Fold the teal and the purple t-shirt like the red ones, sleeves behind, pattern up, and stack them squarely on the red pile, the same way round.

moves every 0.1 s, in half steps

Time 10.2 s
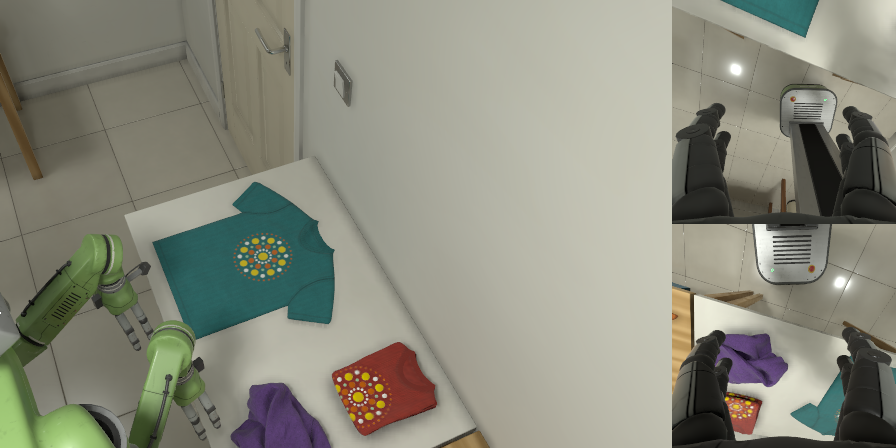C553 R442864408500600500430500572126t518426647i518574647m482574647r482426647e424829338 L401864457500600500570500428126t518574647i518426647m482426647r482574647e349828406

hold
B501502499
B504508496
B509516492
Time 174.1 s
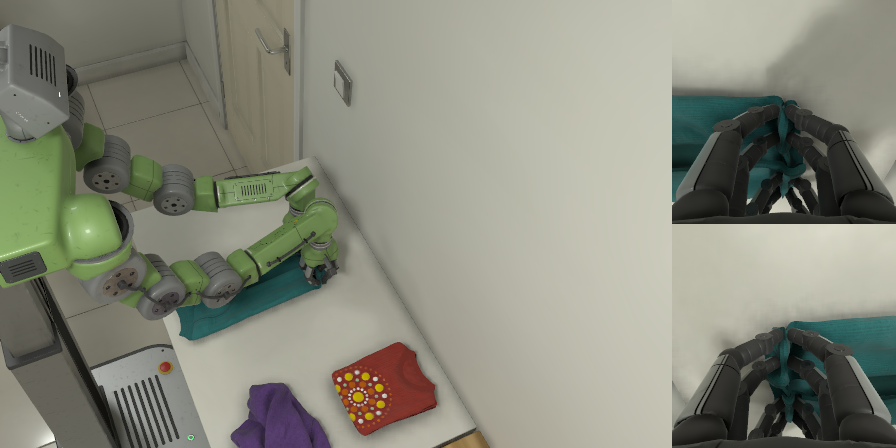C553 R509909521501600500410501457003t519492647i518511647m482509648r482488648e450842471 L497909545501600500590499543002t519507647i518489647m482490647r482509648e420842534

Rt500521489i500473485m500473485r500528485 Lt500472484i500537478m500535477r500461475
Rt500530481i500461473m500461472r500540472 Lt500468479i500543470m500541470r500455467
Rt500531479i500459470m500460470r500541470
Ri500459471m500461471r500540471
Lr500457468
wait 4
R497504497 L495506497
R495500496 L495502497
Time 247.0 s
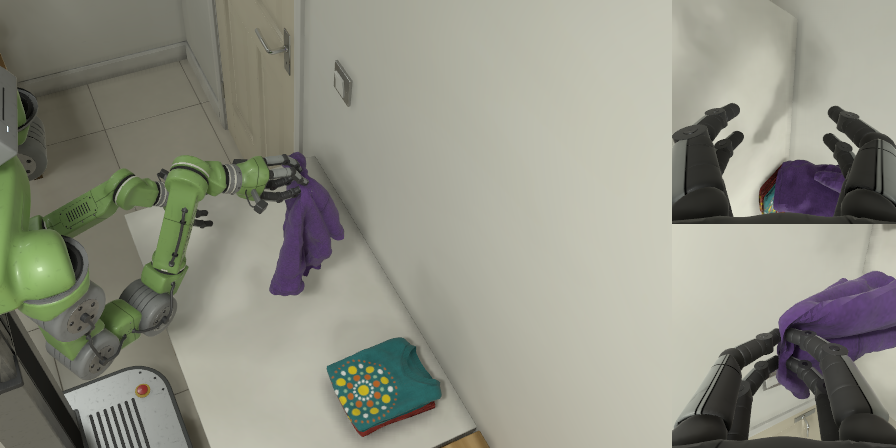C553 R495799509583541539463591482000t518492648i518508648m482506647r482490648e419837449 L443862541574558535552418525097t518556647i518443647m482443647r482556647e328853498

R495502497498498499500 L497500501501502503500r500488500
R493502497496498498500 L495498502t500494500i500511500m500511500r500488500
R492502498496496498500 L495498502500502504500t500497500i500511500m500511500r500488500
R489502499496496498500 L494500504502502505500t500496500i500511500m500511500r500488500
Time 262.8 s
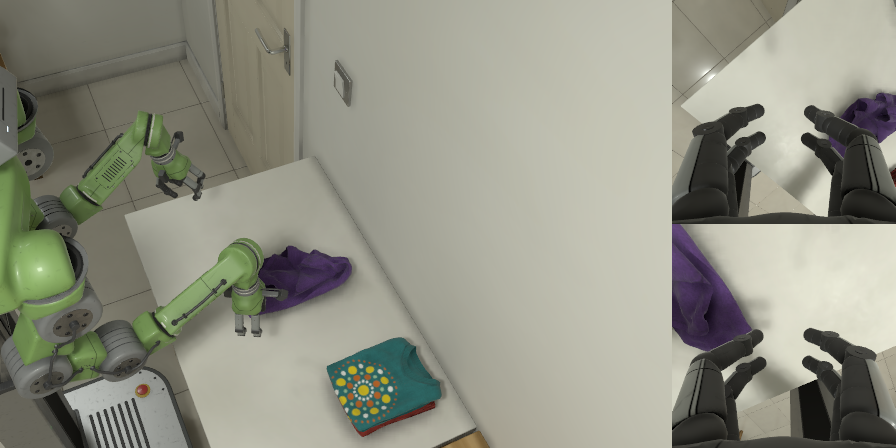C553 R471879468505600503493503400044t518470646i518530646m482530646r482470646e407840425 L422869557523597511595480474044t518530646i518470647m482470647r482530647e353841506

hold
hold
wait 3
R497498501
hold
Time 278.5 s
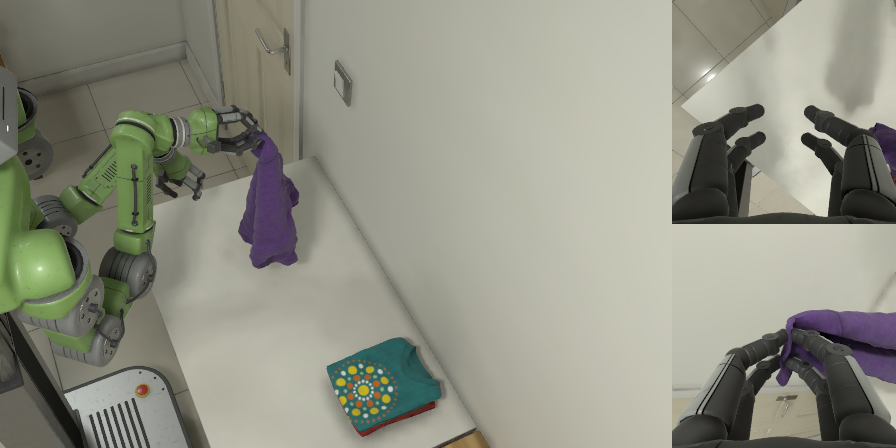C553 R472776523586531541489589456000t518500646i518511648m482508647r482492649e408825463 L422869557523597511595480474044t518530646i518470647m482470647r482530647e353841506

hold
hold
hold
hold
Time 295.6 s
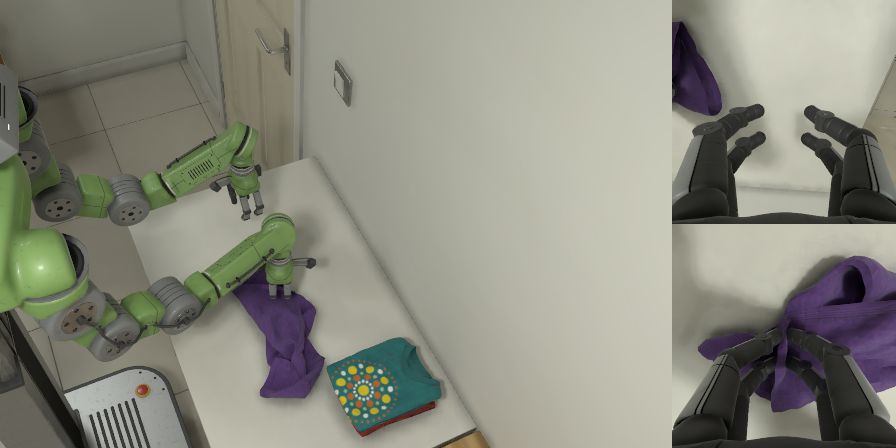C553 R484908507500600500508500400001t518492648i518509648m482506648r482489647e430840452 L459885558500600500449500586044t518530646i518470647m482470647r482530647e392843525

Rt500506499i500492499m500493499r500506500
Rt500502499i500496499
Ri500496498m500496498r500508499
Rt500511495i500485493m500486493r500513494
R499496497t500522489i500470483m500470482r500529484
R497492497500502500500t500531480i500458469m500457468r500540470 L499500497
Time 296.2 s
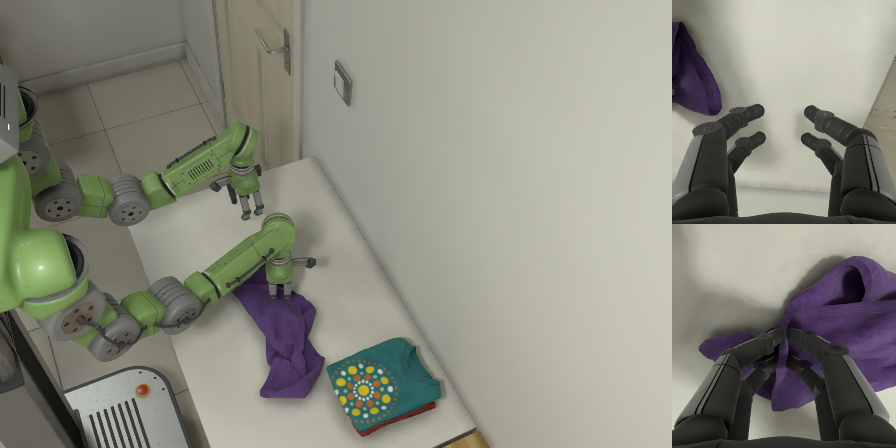C553 R484908507500600500508500400000t518493648i518509648m482507648r482491648e430839452 L459885558500600500449500586044t518530646i518470647m482470647r482530647e392843525

R496484494500504500500t500532479i500455466m500455465r500543468 L500500496
R497476492500506500500 L502500492500498500500
R494468489500508500500 L504500491
R494462484500512500500 L506502487501498498500
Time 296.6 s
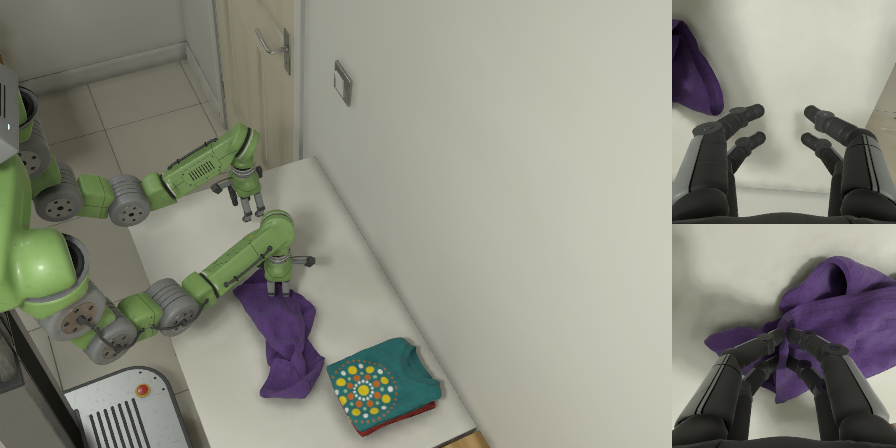C553 R484902505500600500503500400000t518494647i518509648m482507648r482491648e429839450 L460886557500600500448500586044t518530646i518470647m482470647r482530647e392843525

R492460479500516500500 L508504484
R489462475500518500500 L509506480500498500500
R487468470500522500500 L514504475500496500500
R487474465500524500500 L516506470
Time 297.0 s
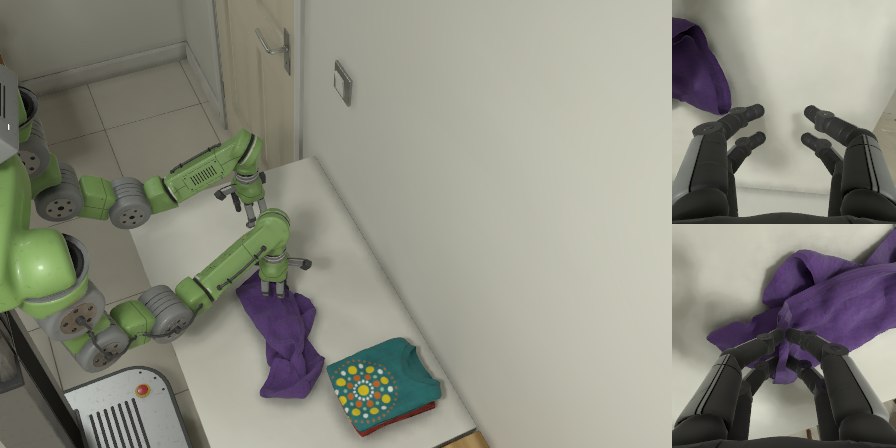C553 R482895500501600501489501401000t518494647i518509648m482507648r482491648e426840447 L463887553500600500447500585044t518530646i518470647m482470647r482530647e393843523

R487476461499526502500 L515508467500498500500
R486478458499528502500 L519508465500498500500
R486484458500530500500 L519510465
R488490459500530500500 L519510465500498500500
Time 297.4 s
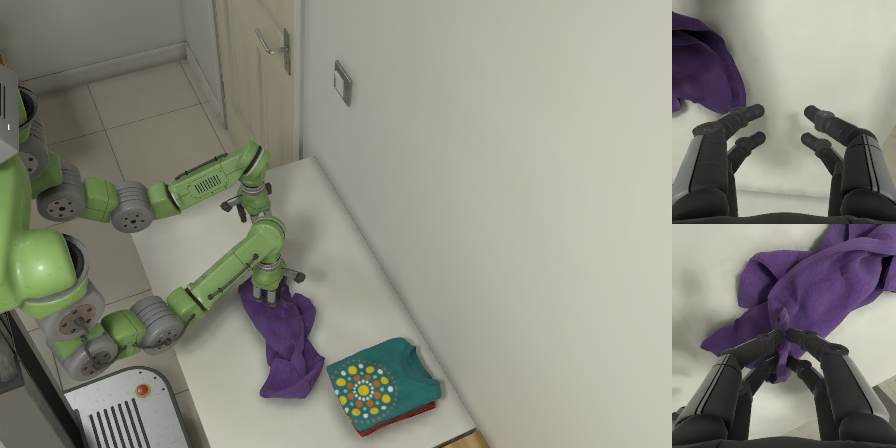C553 R479891491501600501468501405000t518494647i518509648m482507648r482491648e422842441 L467890546499600500446499584044t518530646i518470647m482470647r482530647e395844521

R490494460499528502500 L518510466500496500500
R491496463497526501500 L519510465
R490500465497526501500 L516512466501498498500
R492500465500528500500 L515510467501498498500
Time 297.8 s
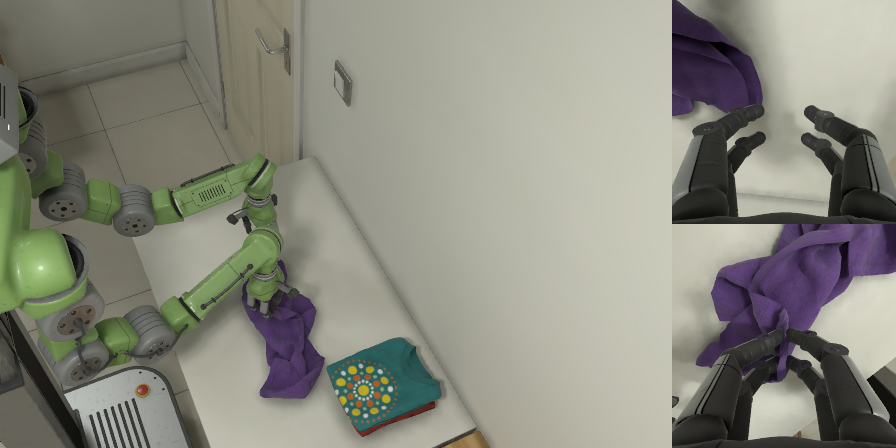C553 R477891484500600500450500413000t518494647i518509648m482507648r482491648e419843436 L471892538500600501444499583044t518530646i518470647m482470647r482530647e398844518

R493500468500526500500 L514510469500496500500
R492500470500524500500i500456467 L513510471
R494500475500520500500 L512508475499498497500
R496498480500516500500 L508508477
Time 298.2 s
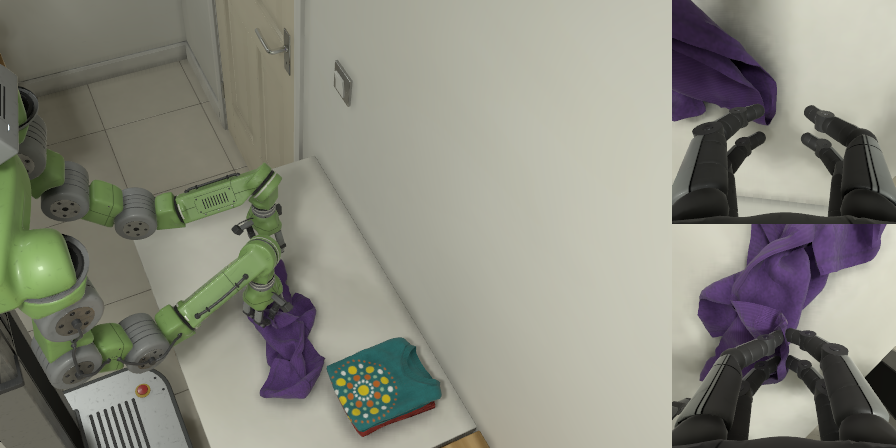C553 R476891478500600501436501423000t517495647i518508648m482507648r482491648e416845432 L474894533500600500442500582044t518530646i518470647m482470647r482530647e399844516

R495498487497512501500 L505506485
R497498492498508499500 L502504492
R498498495500504500500t502531480 L502500496500500500500
hold
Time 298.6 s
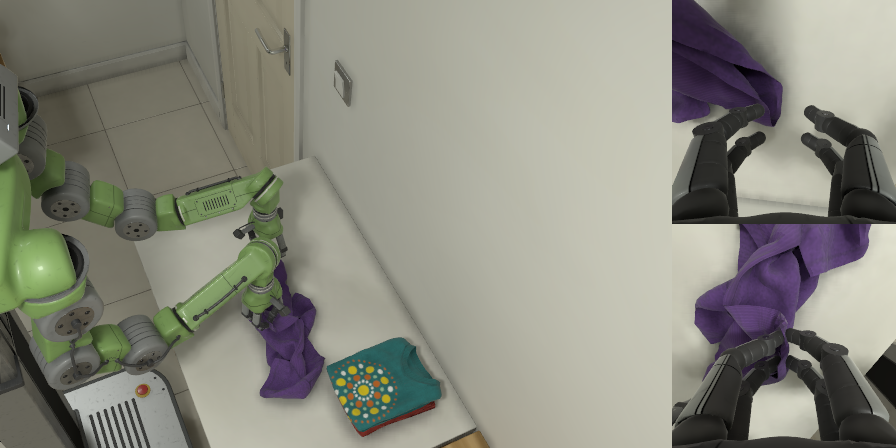C553 R476891476500600500432500426000t516495647i518508648m482507648r482491648e415845431 L475895531500600500442500582044t518530646i518470647m482470647r482530647e400844515

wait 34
Rt503530480
hold
hold
hold
hold
hold
hold
L502502496500502500500
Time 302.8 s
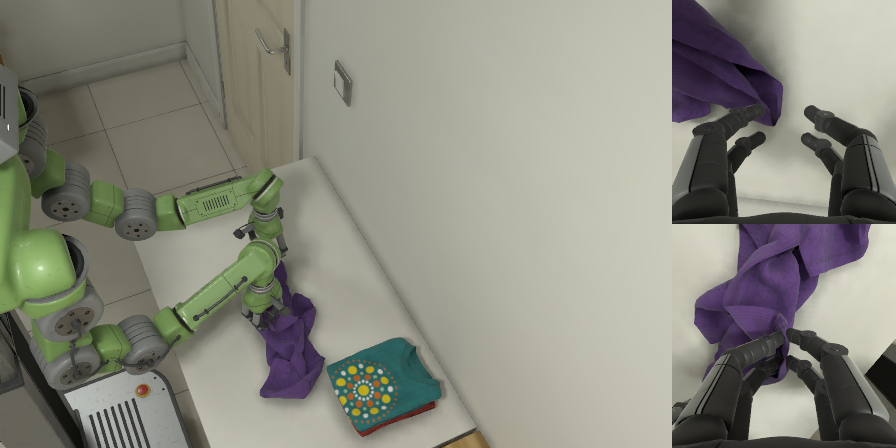C553 R476891476500600500433500426000t516495647i518508648m482507648r482491648e415845431 L475895531500600500442500582044t518530646i518470647m482470647r482530647e400844515

L505506494500504500500
L510514489500508500500
L514522484500512500500
L512526484500512500500
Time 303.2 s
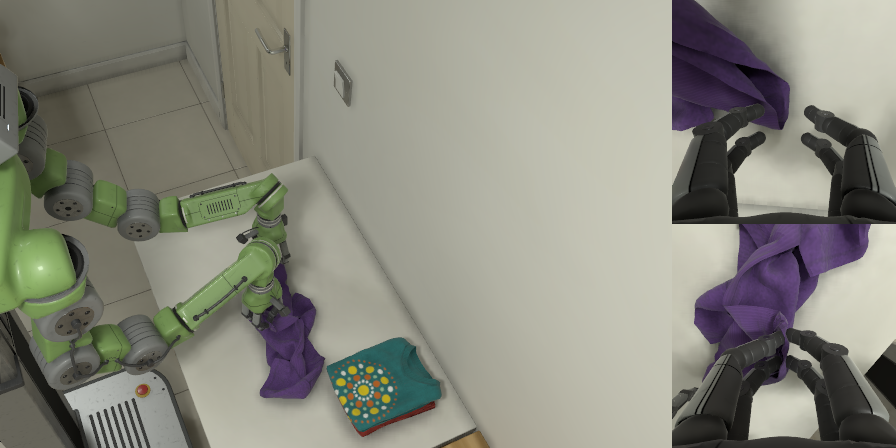C553 R476891476500600500433500426000t516495647i518508648m482507648r482491648e415845431 L478899528499600500448500585044t518530646i518470647m482470647r482530647e402843515

L510526487501510498500
L504530491
L501530494
L499532497
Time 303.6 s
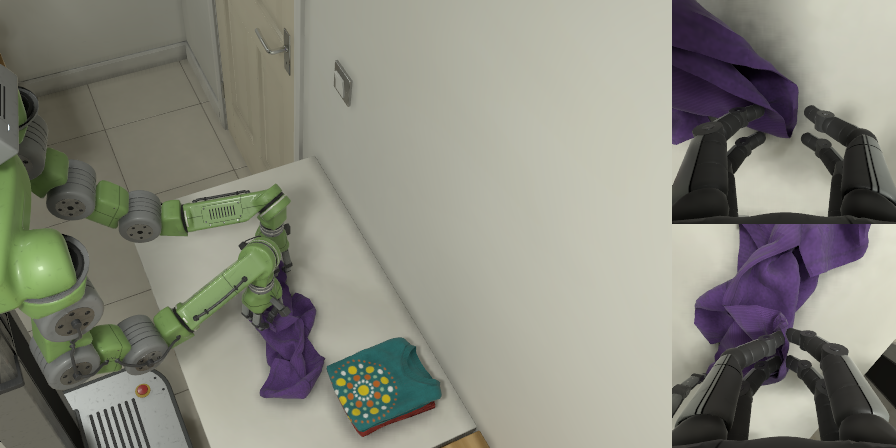C553 R476891476500600500433500426000t516495647i518508648m482507648r482491648e415845431 L479906527500600501450499587044t518530646i518470647m482470647r482530647e403844514

L498532499
L498522499
L498514499
L498508499
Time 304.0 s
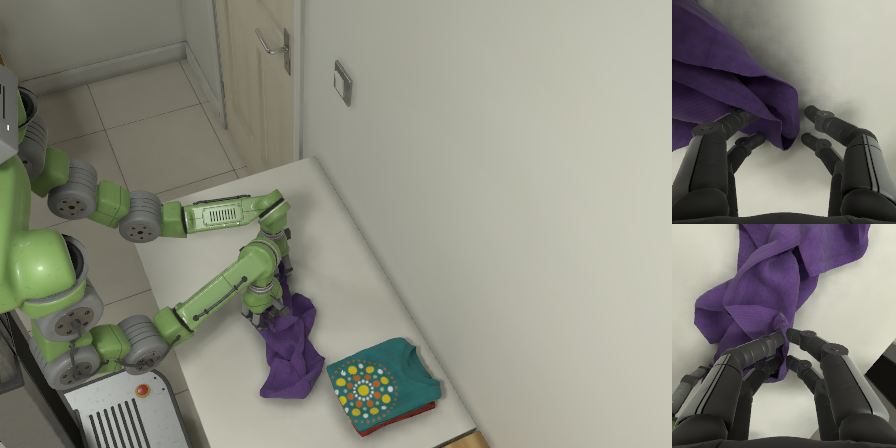C553 R476891476500600500433500426000t516495647i518508648m482507648r482491648e415845431 L479910526500600500450500587043t518530646i518471646m482470647r482530647e403844514

hold
hold
Li500498501
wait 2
Li500497502
L495506502502500501500
hold
Li500497502
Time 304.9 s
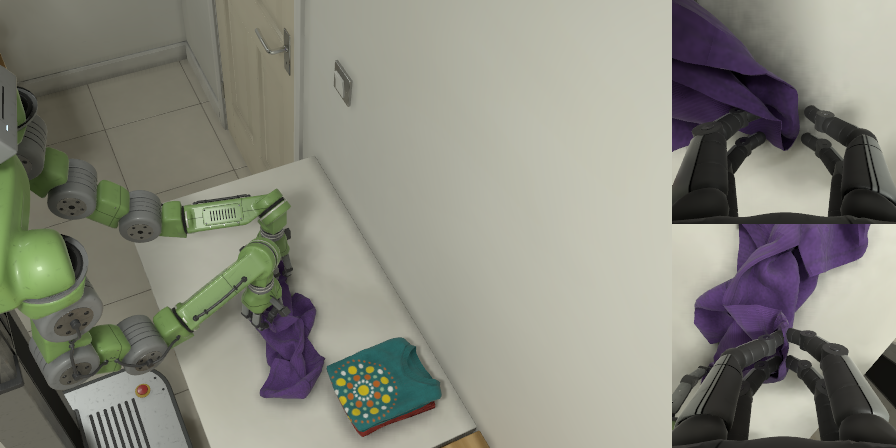C553 R476891476500600500433500426000t516495647i518508648m482507648r482491648e415845431 L479910527500600499451501587043t518530646i518471646m482470647r482530647e403844514

L496506500t500495500i500504501m500505500r500495500
L496506498
L499506497t500495500i500505500m500505500r500495500
Lt500495500i500505500m500505500r500495500
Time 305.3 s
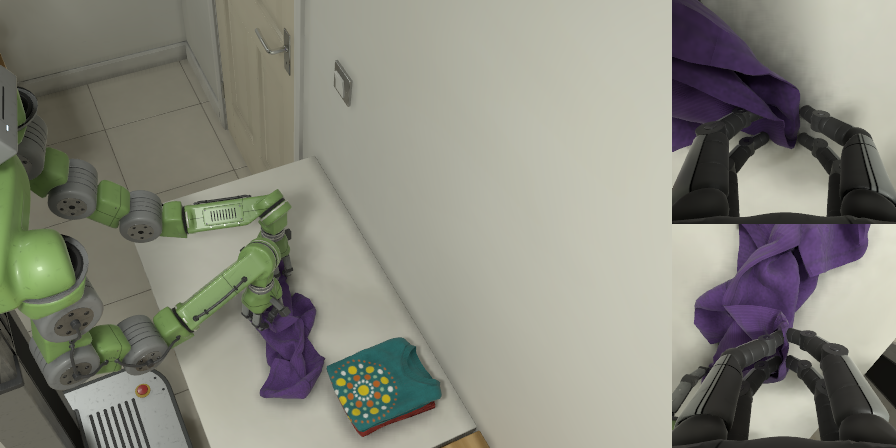C553 R476891476500600500433500426000t516495647i518508648m482507648r482491648e415845431 L480910526500600499451501587034t518524646i518474646m482475647r482525647e403844514

L496506498t500495500i500504500m500505500r500495500
L496506498t500495500i500504501m500505500r500495500
L496506498t500495500m500505500r500495500
L496506498t500495500i500504501m500505500r500495500
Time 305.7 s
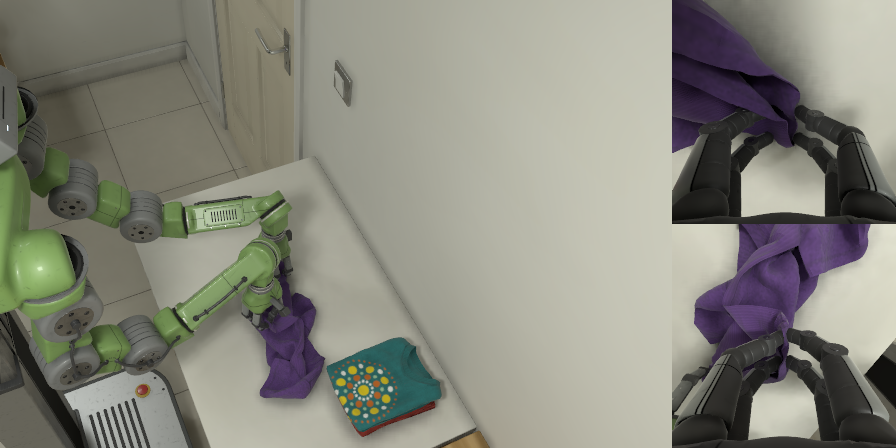C553 R476891476500600500433500426000t516495647i518508648m482507648r482491648e415845431 L480910525500600500450500587024t518518646i518477646m482481647r482519647e404843514

L497506497t500495500i500504501m500505500r500495500
L497506497t500495500i500504500m500505500r500495500
L496506498t500495500i500504500m500505500r500495500
L496506498t500495500i500504501m500505500r500495500
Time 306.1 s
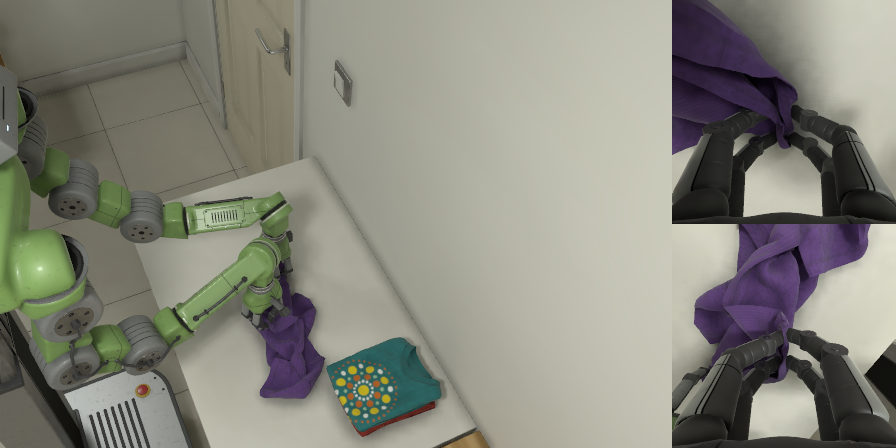C553 R476891476500600500433500426000t516495647i518508648m482507648r482491648e415845431 L480910524500600500450500587014t518511646i518481646m482486647r482513647e404843513

L497506497t500495500m500506500r500495500
L497506497t500495500i500503501m500506500r500494500
L496506498t500495500i500504501m500506500r500494500
L496506498t500495500m500506500r500494500
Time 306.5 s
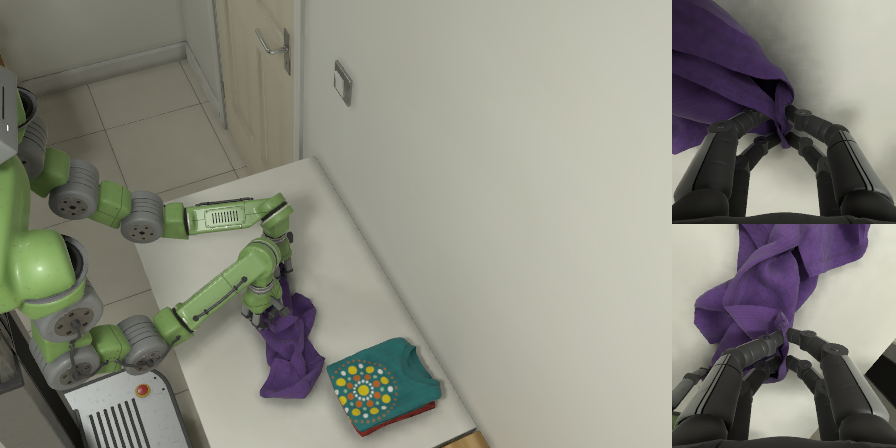C553 R476891476500600500433500426000t516495647i518508648m482507648r482491648e415845431 L481910524500600500450500587005t518506647i518485646m482491648r482508648e404843513

L496506498t500495500i500504500m500507499r500493499
Lt500494500i500499501m500508499r500492499
Lt500494497i500507498m500511495r500489495
Lt500482490i500524489m500528485r500472484
Lt500473482i500539478m500541471r500458471
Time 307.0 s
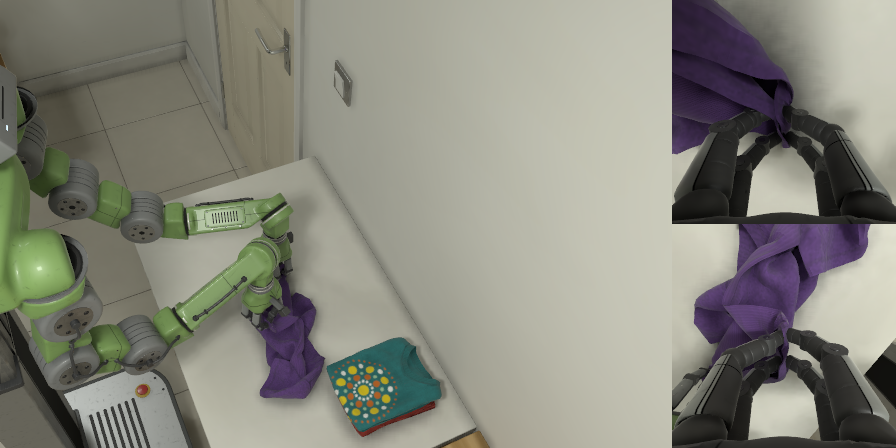C553 R476891476500600500433500426000t516495647i518508648m482507648r482491648e415845431 L481909524500600500451500587001t518503647i518486646m482492648r482508649e404843513

Lt500470479i500542473m500545465r500454465
hold
Lm500545466
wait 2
L495504502
R500498500 L493498501499498502500
R500496500500502500500 L493492501500494500500
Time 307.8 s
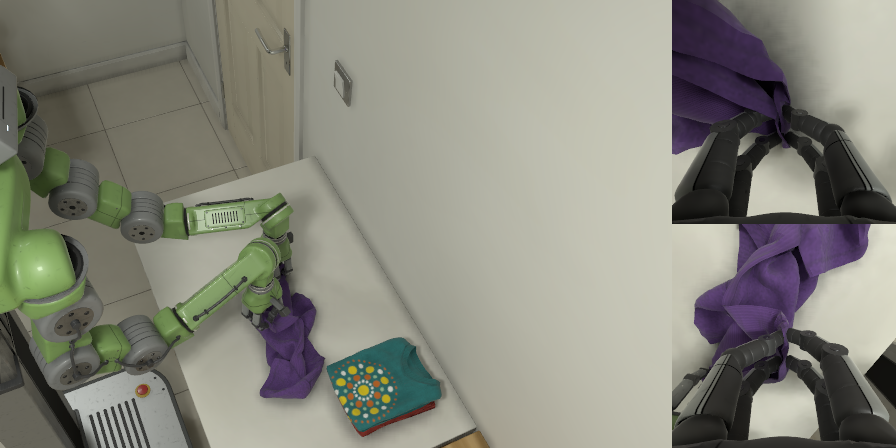C553 R476891476500600500433500426000t516495647i518508648m482507648r482491648e416845431 L481909524500600500450500587000t518503647i518486646m482492648r482508648e404843513

R500494500 L493484501500492500500
R499494497500502500500 L493476501500492500500
R499492497500504500500 L493470501500490500500
R501490498500504500500 L490466502502488501500
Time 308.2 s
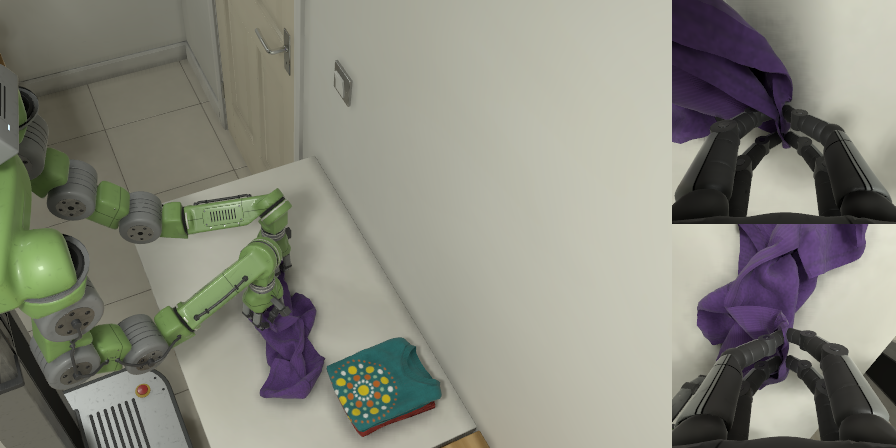C553 R476890476500600500431500428000t516495647i518508648m482507648r482491648e416845431 L480905524500600500445500583000t518503647i518486646m482492648r482508648e403844513

R503490499500504500500 L492460503500486500500
R503488499500506500500 L489458504500484500500
R503486499500506500500 L490456507500482500500
R503482499500506500500 L488456508500480500500
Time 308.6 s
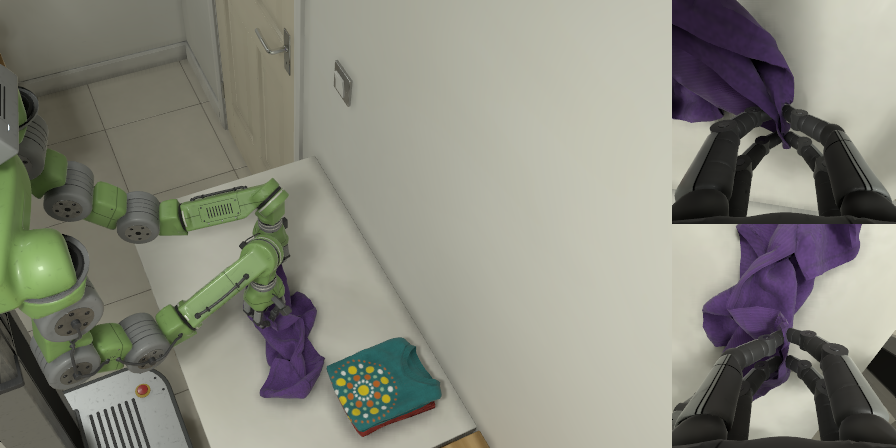C553 R477887476500600500428500430000t516495647i518508648m482507648r482491648e417844432 L478897525501600500436500576000t518503647i518486646m482492648r482508648e402843513

R505482498501506498500 L485456509500478500500
R505480498502506496500 L483456508501476498500
R507478499501508494500 L481458509502474496500
R507476499503508493500 L479458512503472493500
